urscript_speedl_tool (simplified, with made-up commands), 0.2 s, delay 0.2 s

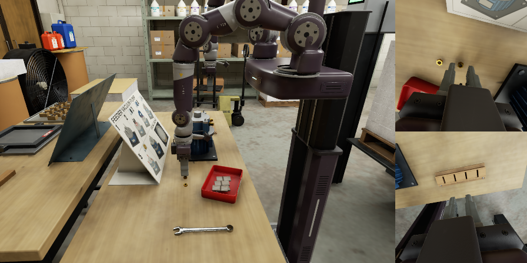R 66 303 1300, -1 100 0, -3 0 100, 20. L -52 497 771, 1 100 0, -4 0 100, 26. Base. Camera 534, 0 40 92, 100 1 0

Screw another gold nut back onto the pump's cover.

right: speedl(in_tool([0.000, 0.000, 0.000, 0.00, 0.00, 0.00]), a=5)
right: rq_move(200)
left: speedl(in_tool([0.000, -0.003, 0.020, 0.00, 0.00, 0.00]), a=5)
left: rq_move(184)
set_base([0.000, 0.000, 0.00])
